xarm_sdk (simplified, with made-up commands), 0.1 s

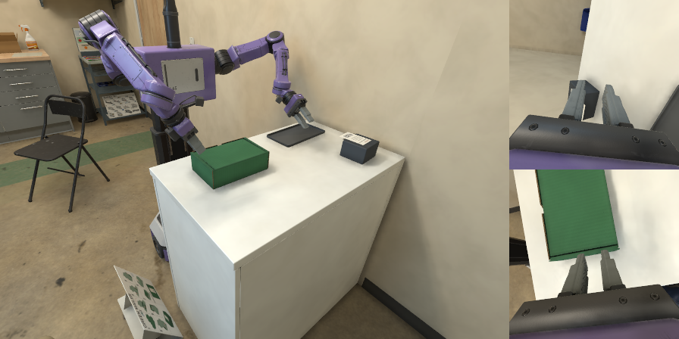R 597 -184 1047, 1 49 -87, 100 -2 1, 24. L 617 324 1033, 85 1 -53, -53 -6 -85, 30. Base. Camera 1309 -523 1442, -66 54 -52, 61 79 4
right.set_servo_cartesian([596.6, -184.1, 1047.3, 179.6, -29.3, 89.2])
right.set_gripper_position(220)
left.set_servo_cartesian([616.6, 323.8, 1033.1, -121.9, -2.6, -88.0])
left.set_gripper_position(271)
base.move(0.0, 0.0, 0.0)

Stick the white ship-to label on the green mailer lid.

right.set_servo_cartesian([596.7, -184.5, 1047.2, 179.8, -29.4, 89.1])
left.set_servo_cartesian([638.0, 408.7, 1032.3, -108.3, -1.3, -85.9])
